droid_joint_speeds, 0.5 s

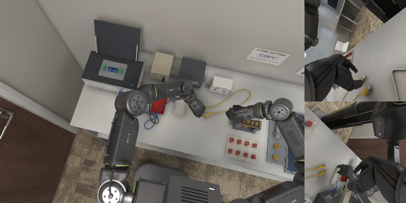R joints 74 66 -62 107 123 -76 -119, 476 -205 247, 53 42 -73, -76 63 -19, 17, tips 12 18 104, 13 60 105, 5 36 63, -9 34 55, -18 33 50. L joints 100 5 -131 72 -8 48 50, 494 -88 82, 19 -32 -93, 79 61 -5, 13, tips 13 -22 104, 13 -58 106, 5 -36 62, -8 -34 55, -18 -33 50. Torso joints 763. Base. Camera 162 94 1159, 30 5 -95, 18 -98 1

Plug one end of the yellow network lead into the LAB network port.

[0.00, -0.01, 0.00, -0.01, 0.00, 0.00, 0.01, 0.79, 0.000, 0.000, 0.000, 0.000, 0.000, 0.000, 0.000, 0.000, 0.000, 0.000, 0.000, 0.000, 0.000, 0.000, 0.000, 0.00, 0.01, 0.00, -0.01, 0.00, 0.01, -0.01, 0.84, 0.000, 0.000, 0.000, 0.000, 0.000, 0.000, 0.000, 0.000, 0.000, 0.000, 0.000, 0.000, 0.000, 0.000, 0.000, 0.000, 0.026, -0.071, -0.124]
